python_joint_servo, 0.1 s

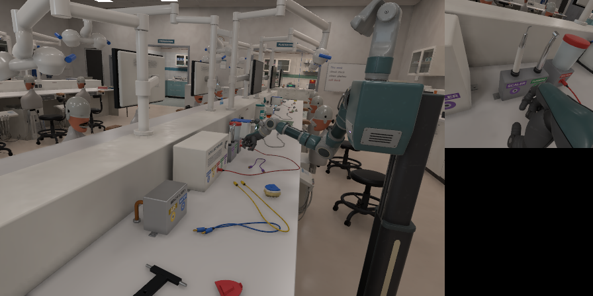R joints 9 38 18 84 37 -63 29, 554 -493 952, 25 30 -92, 76 -65 0, 13, tips 17 27 106, 17 67 108, 7 43 75, -10 40 66, -21 39 59. Torso joints 817. Base. Camera 276 1011 1385, 26 -93 -27, -96 -29 6
arm.servo_j([0.160, 0.666, 0.319, 1.474, 0.651, -1.100, 0.512])
arm.gripper.move(0.013)
arm.move_thumb(0.017, 0.027, 0.106)
arm.move_index(0.017, 0.067, 0.108)
arm.move_middle(0.007, 0.043, 0.075)
arm.move_ring(-0.010, 0.040, 0.066)
arm.move_little(-0.021, 0.039, 0.059)
torso.move(0.817)
base.move(0.000, 0.000, 0.000)

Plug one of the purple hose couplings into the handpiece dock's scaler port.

arm.servo_j([0.052, 0.688, 0.369, 1.447, 0.868, -1.037, 0.278])
arm.move_little(-0.021, 0.039, 0.060)
